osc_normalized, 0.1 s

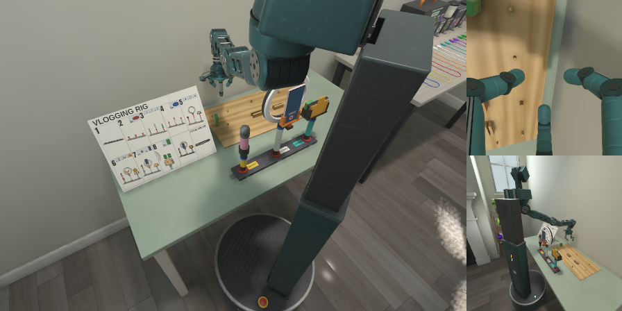R 483 -403 144, 16 -26 -95, 51 -81 30, 56, tips 0 -36 152, 32 18 153, -31 18 153. Base. Camera -78 481 846, 32 -57 -76, -87 -49 0

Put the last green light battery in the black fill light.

[-0.005, 0.072, -0.020, -0.006, 0.038, -0.225, 0.25, 0.000, 0.000, 0.000, 0.000, 0.000, 0.000, 0.000, 0.000, 0.000, 0.000, 0.000, 0.000]
